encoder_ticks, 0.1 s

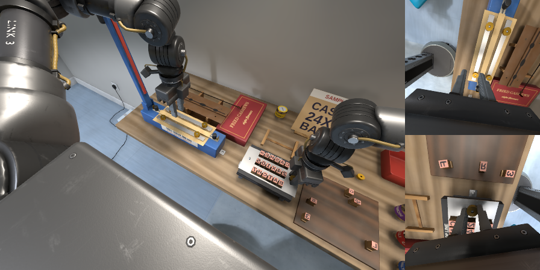R joints 95 16 -110 107 -70 -1 72, 470 -114 75, 0 0 -100, -95 -31 0, 22. L joints 122 49 -121 126 -73 13 73, 430 331 208, 0 0 -100, 100 -1 0, 27. Torso joints 762. Base. Camera 113 40 622, 52 31 -80, 51 -86 0
3126,2225,792,3261,1247,2037,2868,22,3438,2600,675,3483,1215,2200,2880,27,762,0,0,2048

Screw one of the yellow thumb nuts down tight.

3134,2227,788,3267,1251,2042,3229,0,3445,2599,677,3484,1212,2207,2882,27,758,0,0,2048
